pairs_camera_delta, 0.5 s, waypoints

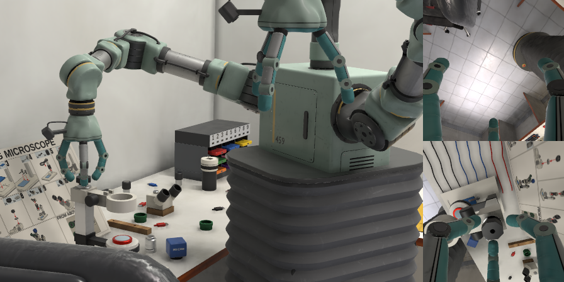R -300 83 1568, -2 98 21, -23 -21 95, 47, tips 0 -31 146, 27 16 147, -28 15 146. L 112 -67 960, -1 98 21, -50 -19 85, 142, tips 0 82 147, 71 -41 147, -71 -41 147. Base. Camera 638, 2 -98 -21

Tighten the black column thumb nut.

R: position x=+0 y=+0 z=+0 rotation rx=+1.2 ry=-64.2 rz=-13.8 grip=-1 thumb thumb_x=+0 thumb_y=+0 thumb_z=+0 index index_x=+0 index_y=+0 index_z=+0 middle middle_x=+0 middle_y=+0 middle_z=+0 | L: position x=+0 y=+0 z=+0 rotation rx=-0.1 ry=+0.0 rz=+0.0 | base forward=+0 left=+0 turn_left=+0.0
